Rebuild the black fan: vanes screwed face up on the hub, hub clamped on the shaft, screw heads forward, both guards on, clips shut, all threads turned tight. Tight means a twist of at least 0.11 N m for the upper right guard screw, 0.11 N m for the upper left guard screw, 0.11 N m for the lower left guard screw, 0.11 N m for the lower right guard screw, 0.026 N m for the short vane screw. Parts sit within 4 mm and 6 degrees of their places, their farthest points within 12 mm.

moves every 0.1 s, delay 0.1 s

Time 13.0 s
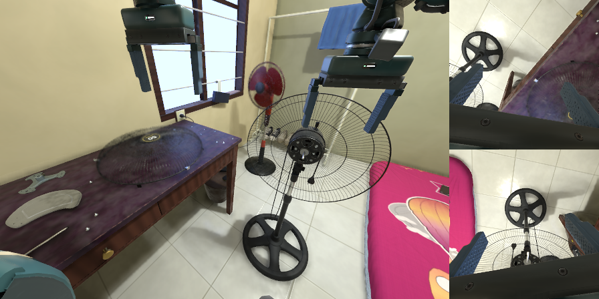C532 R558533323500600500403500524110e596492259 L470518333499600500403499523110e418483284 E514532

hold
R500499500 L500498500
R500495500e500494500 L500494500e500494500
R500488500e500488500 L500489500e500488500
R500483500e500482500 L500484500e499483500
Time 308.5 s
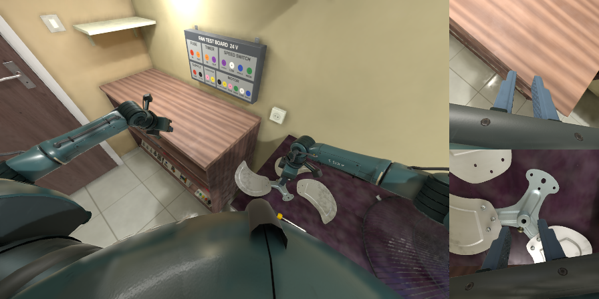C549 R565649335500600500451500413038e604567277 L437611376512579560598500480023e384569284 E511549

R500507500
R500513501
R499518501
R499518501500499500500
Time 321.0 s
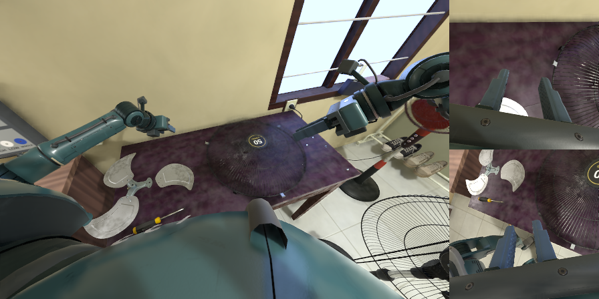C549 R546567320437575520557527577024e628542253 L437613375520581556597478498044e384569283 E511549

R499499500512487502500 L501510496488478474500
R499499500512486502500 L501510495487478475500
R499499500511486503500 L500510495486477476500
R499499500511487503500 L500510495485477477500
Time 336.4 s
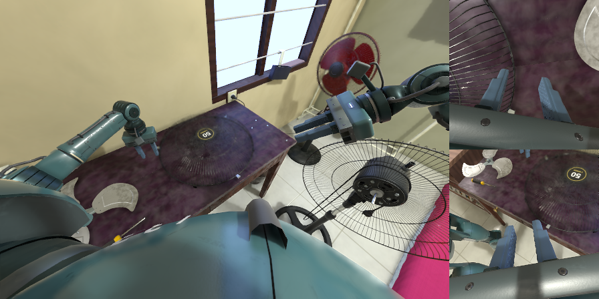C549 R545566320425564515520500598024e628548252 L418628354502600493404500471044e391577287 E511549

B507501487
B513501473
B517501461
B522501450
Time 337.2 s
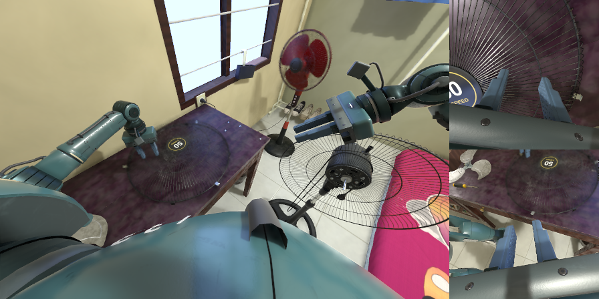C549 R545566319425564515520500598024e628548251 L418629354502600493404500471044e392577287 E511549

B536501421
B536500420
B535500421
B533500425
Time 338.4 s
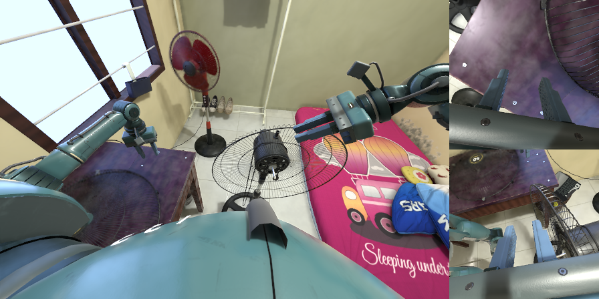C549 R545566319425564515520500598024e628548251 L418629353502600493404500471044e391577286 E511549

hold
hold
hold
hold
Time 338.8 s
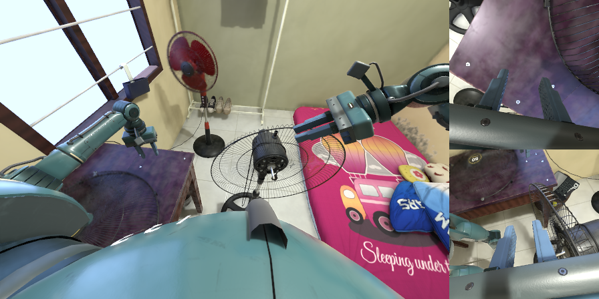C549 R545566320425564515520500598024e628548252 L418629354502600494404500471044e392577287 E511549

L496502502501508501478
L492504505502517503500
L488505509504526505500
L486507511505532506500
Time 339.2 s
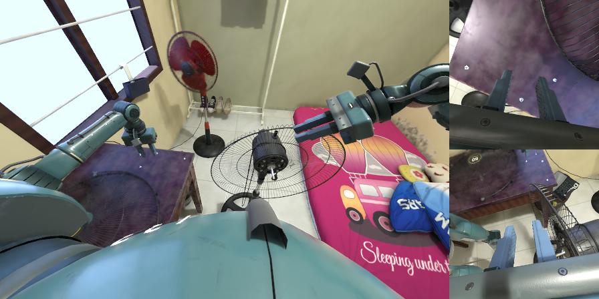C549 R545566319425564515520500598024e628548251 L416630355498600495401498486031e391577287 E511549

L485507512505534506500
L484507512505535507500
L485507512505535507500
L485508512505535506500
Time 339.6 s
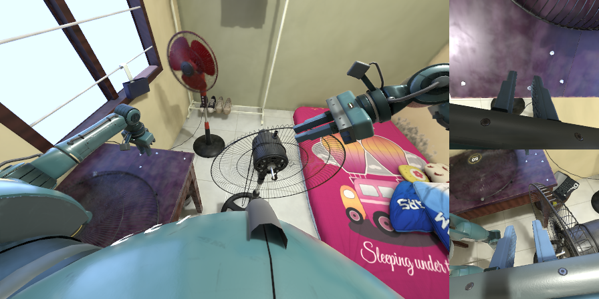C549 R545566319425564515520500598024e628548251 L409633360488599506407487535022e390575287 E511549

L485507512505535506500
L486507512505535507500
L486507512504535508500
L486507512504535509500
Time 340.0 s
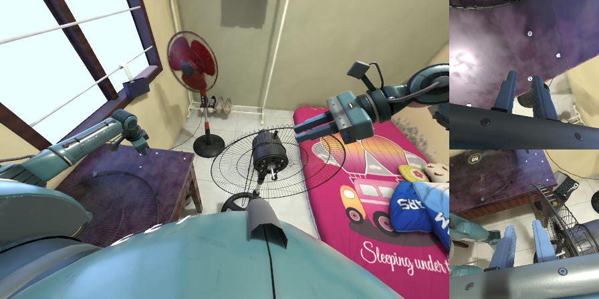C549 R545566319425564515520500598024e628548251 L404635365485597518433477571022e387573285 E511549

L485507512503535510500
L485507512503533511500
L486507512502533513500
L486506512502533515500
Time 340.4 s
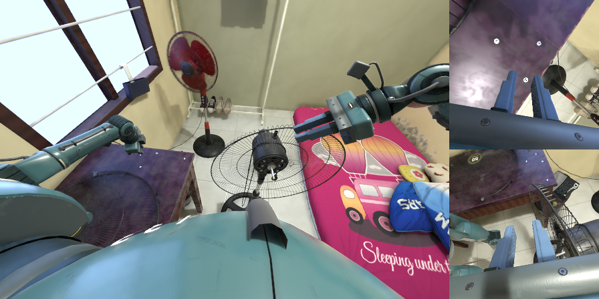C549 R545566319425564515520500598024e628548251 L397639370483593531486466593022e385571283 E511549

L486506512502533516500
L486506512502532516500
L486507511501531517500
L487508511501531518500
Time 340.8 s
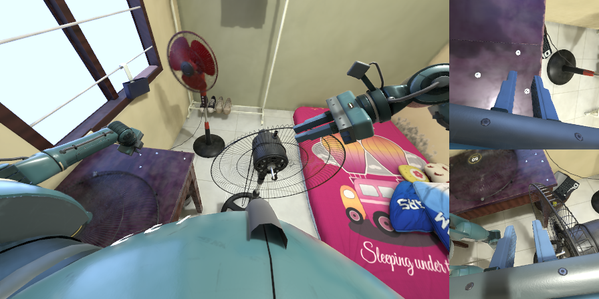C549 R545566319425564515520500598024e628548251 L392642375479588543538467587022e385570283 E511549

L489510510501530519500
L489511509500530520500
L489512509500529521500
L490513509500527521500
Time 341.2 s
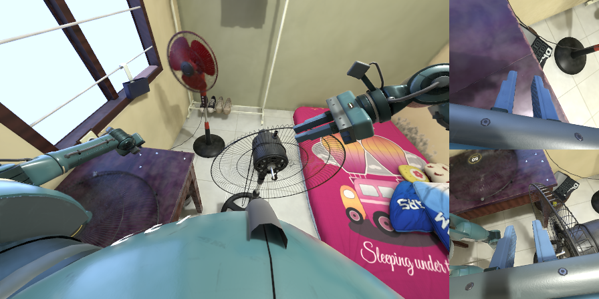C549 R545566319425564515520500598024e628548251 L387646380476581553578484560022e385570284 E511549

L490516508500519515500
L489518508500510507500
L492512506500503503500
hold
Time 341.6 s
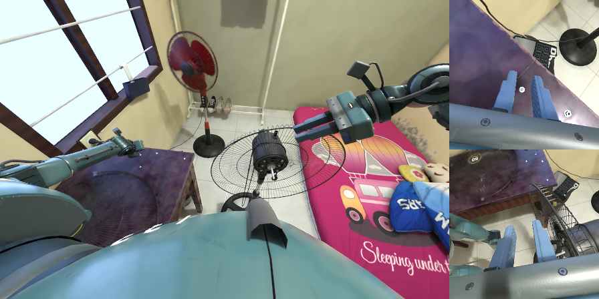C549 R545566319425564515520500598024e628548251 L383652383475577559592499540022e388573286 E511549

L499500500500500500500
hold
hold
hold
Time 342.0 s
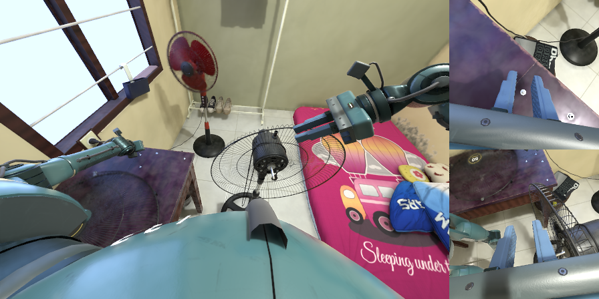C549 R545566319425564515520500598024e628548251 L382653383474577559592500539022e389574286 E511549

L504505498
L507509496
L506507497
hold
L500500500
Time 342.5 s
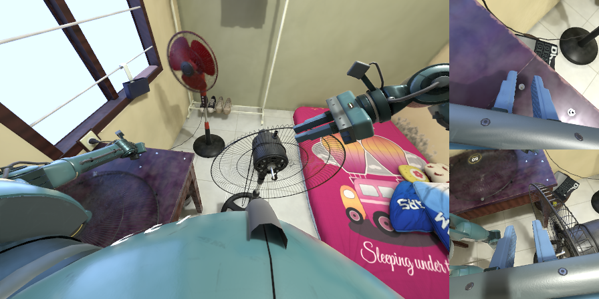C549 R545566319425564515520500598024e628548251 L384656382475577559592500540022e390575286 E511549

hold
L500501500
L500503500
L500504500
L500505500
L500505500
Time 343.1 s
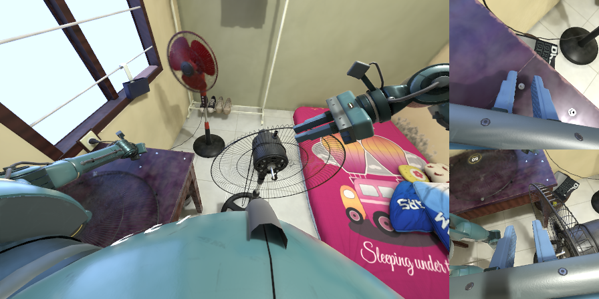C549 R545566319425564515520500598024e628548251 L384657382474577559592500540022e390576286 E511549

L500506499
L500506499
L501506500
L500506500
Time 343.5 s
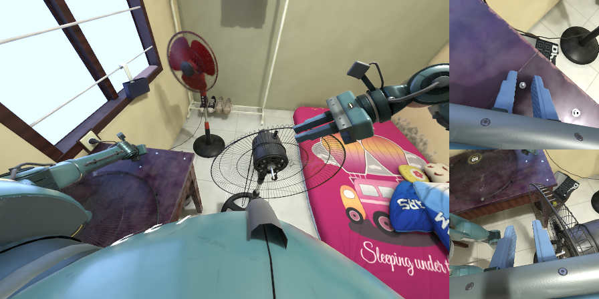C549 R545566319425564515520500598024e628548251 L384659382475577559592500540022e392577287 E511549

L500500500
hold
hold
hold
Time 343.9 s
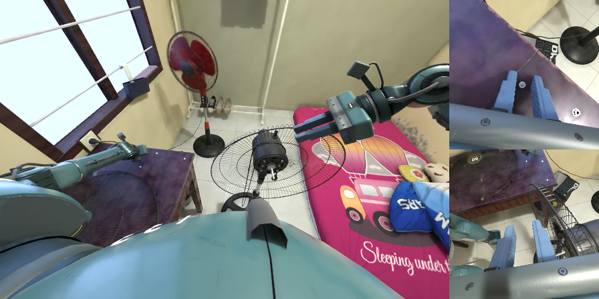C549 R545566319425564515520500598024e628548251 L384659382475577559592500540022e392577286 E511549

hold
hold
L499498500
L499496501
L499496501
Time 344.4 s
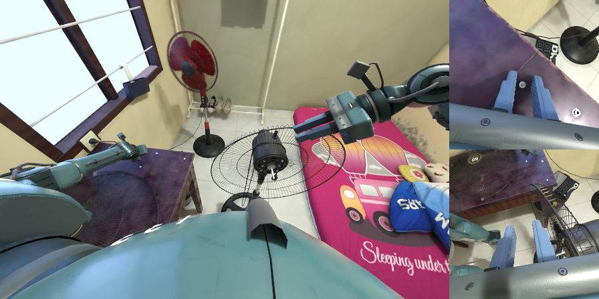C549 R545566319425564515520500598024e628548251 L384659382475577559592500540022e391577287 E511549

hold
hold
hold
L500500500500499500478
hold
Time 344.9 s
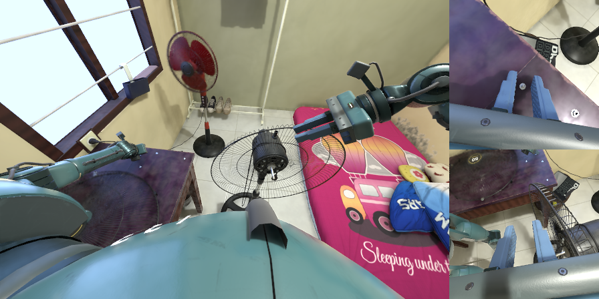C549 R545566319425564515520500598024e628548251 L383658383474577559592500540022e391576287 E511549

L501500500500500500500
hold
hold
hold
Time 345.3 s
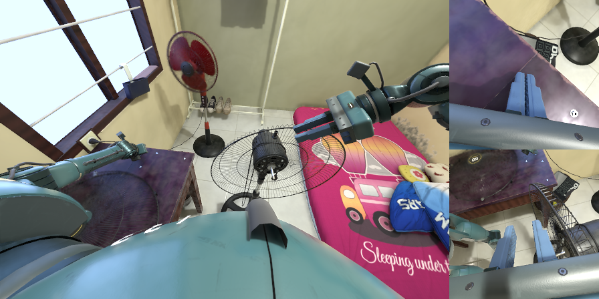C549 R545566319425564515520500598024e628548251 L384658383474577559592500540002e391577287 E511549

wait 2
L500487500500500499500
L501475500500499495500
L505469497497497485500e482482491
L512471493493496474500e484483491
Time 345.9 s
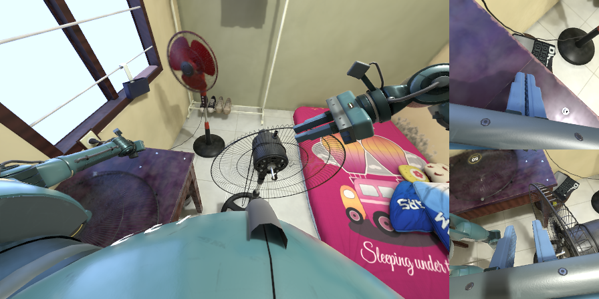C549 R545566319425564515520500598024e628548251 L384651382478578558591496541002e388573285 E511549

L518472490489495468500e487482494
L523473487486494467500
L526472486485494467500
L526472486485495467500
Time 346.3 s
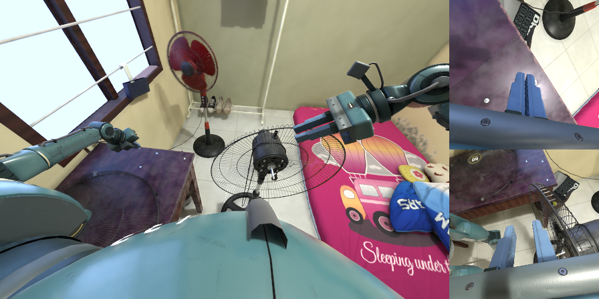C549 R545566320425564515520500598024e628548251 L392639377511589543578465552002e383566283 E511549

L524471486485495467500
L525470486484495466500
L525468486484494466500
L524468487485494467500
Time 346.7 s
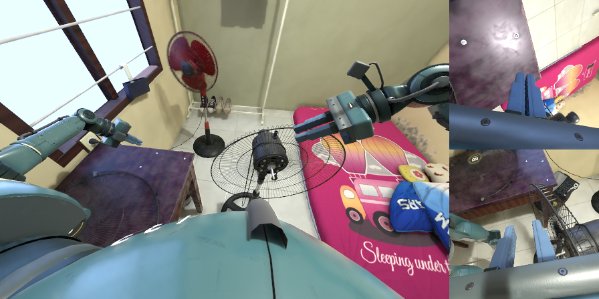C549 R545566319425564515520500598024e628548251 L402627371551582526552447567002e383565284 E511549

L523468487485494468500
L521468487485495469500
L518473489487496473500e503503502
L513479492490497480500
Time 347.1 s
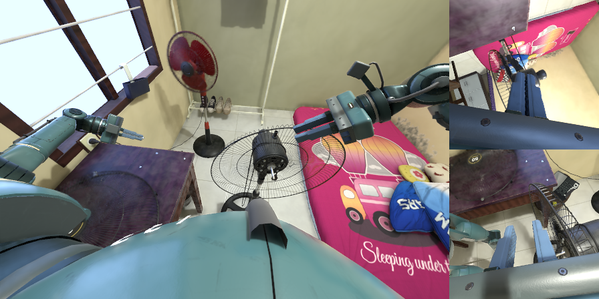C549 R545566319425564515520500598024e628548251 L411613366581556516521447582002e385567285 E511549

L506488496495498489500
L502496499
hold
hold
